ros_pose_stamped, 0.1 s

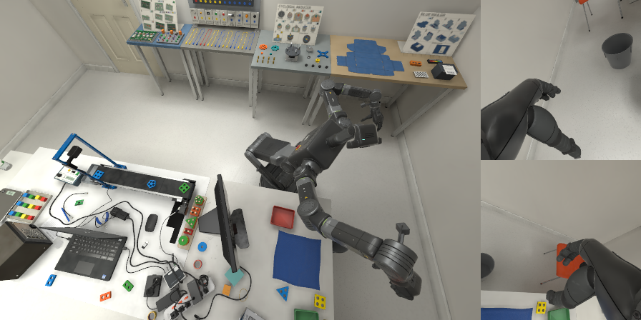R 499 -484 439, 0 0 -100, 99 14 0, 56, tips 15 11 124, 24 82 125, 6 82 125, -10 40 66, -21 39 60. L 247 472 73, 1 0 -100, -91 42 0, 96, tips 15 12 123, 21 -106 124, 4 -106 125, -13 -107 122, -28 -104 102. Base. Camera 120 -747 1163, -33 34 -88, 76 65 -3
right_pose: {position: {x: 0.4995, y: -0.4840, z: 0.4386}, orientation: {x: 0.655, y: 0.756, z: 0.001, w: 0.001}}
right_gripper: {position: 0.0558}
right_thumb: {thumb_x: 0.0155, thumb_y: 0.0111, thumb_z: 0.1245}
right_index: {index_x: 0.0241, index_y: 0.0816, index_z: 0.1254}
right_middle: {middle_x: 0.0064, middle_y: 0.0821, middle_z: 0.1252}
right_ring: {ring_x: -0.0098, ring_y: 0.0403, ring_z: 0.0659}
right_little: {little_x: -0.0214, little_y: 0.0393, little_z: 0.0598}
left_pose: {position: {x: 0.2467, y: 0.4715, z: 0.0734}, orientation: {x: -0.537, y: 0.843, z: -0.001, w: 0.003}}
left_gripper: {position: 0.0960}
left_thumb: {thumb_x: 0.0150, thumb_y: 0.0120, thumb_z: 0.1231}
left_index: {index_x: 0.0211, index_y: -0.1057, index_z: 0.1242}
left_middle: {middle_x: 0.0040, middle_y: -0.1062, middle_z: 0.1253}
left_ring: {ring_x: -0.0125, ring_y: -0.1069, ring_z: 0.1215}
left_little: {little_x: -0.0281, little_y: -0.1044, little_z: 0.1022}
base: {forward: 0.0000, left: 0.0000, turn_left: 0.000}

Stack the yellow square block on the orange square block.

right_pose: {position: {x: 0.5008, y: -0.4885, z: 0.4269}, orientation: {x: 0.655, y: 0.756, z: 0.001, w: 0.001}}
right_gripper: {position: 0.0593}
right_thumb: {thumb_x: 0.0155, thumb_y: 0.0091, thumb_z: 0.1244}
right_index: {index_x: 0.0241, index_y: 0.0846, index_z: 0.1254}
right_middle: {middle_x: 0.0064, middle_y: 0.0851, middle_z: 0.1252}
right_ring: {ring_x: -0.0099, ring_y: 0.0404, ring_z: 0.0652}
right_little: {little_x: -0.0212, little_y: 0.0393, little_z: 0.0598}
left_pose: {position: {x: 0.2471, y: 0.4720, z: 0.0729}, orientation: {x: -0.537, y: 0.843, z: 0.000, w: 0.003}}
base: {forward: 0.0001, left: 0.0001, turn_left: 0.001}
